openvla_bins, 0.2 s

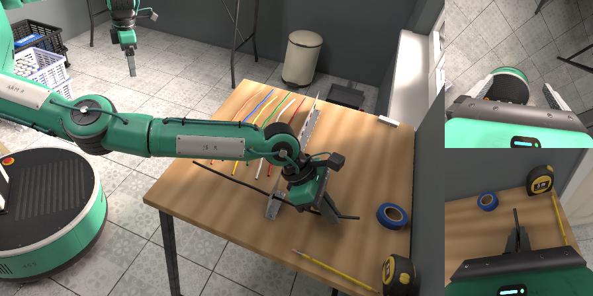R 238 146 689, 61 74 28, -43 61 -67, 6. L -300 -276 1049, -5 73 68, 33 65 -68, 110. Camera 1341, 5 -73 -68

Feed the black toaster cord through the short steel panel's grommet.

129 128 127 128 128 128 0 128 128 128 128 128 128 255
